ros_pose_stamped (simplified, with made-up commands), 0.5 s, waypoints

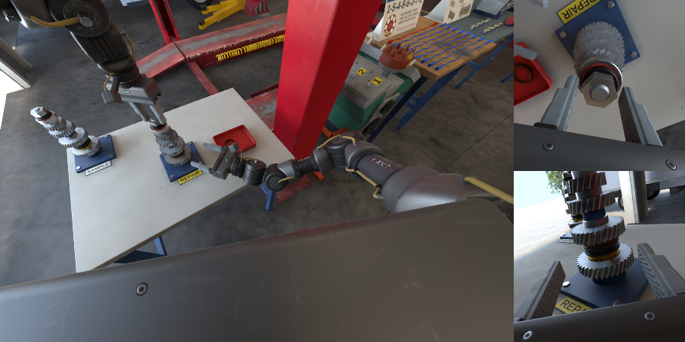R 512 125 100, 50 87 2, 87 -50 0, 79. L 570 229 239, 0 0 -100, 35 94 0, 44. Base. Camera 116 -12 612, 49 -9 -86, -17 -98 0
right_pose: {position: {x: 0.5121, y: 0.1254, z: 0.1002}, orientation: {x: -0.605, y: -0.349, z: -0.620, w: 0.358}}
right_gripper: {position: 0.0786}
left_pose: {position: {x: 0.5701, y: 0.2289, z: 0.2387}, orientation: {x: -0.179, y: -0.984, z: -0.001, w: 0.000}}
left_gripper: {position: 0.0440}
base: {forward: 0.0000, left: 0.0000, turn_left: 0.000}

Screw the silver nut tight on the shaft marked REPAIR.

right_pose: {position: {x: 0.5121, y: 0.1254, z: 0.1004}, orientation: {x: -0.607, y: -0.349, z: -0.619, w: 0.357}}
left_pose: {position: {x: 0.5703, y: 0.2291, z: 0.2388}, orientation: {x: 0.074, y: -0.997, z: -0.001, w: 0.000}}
base: {forward: 0.0000, left: 0.0000, turn_left: -0.001}
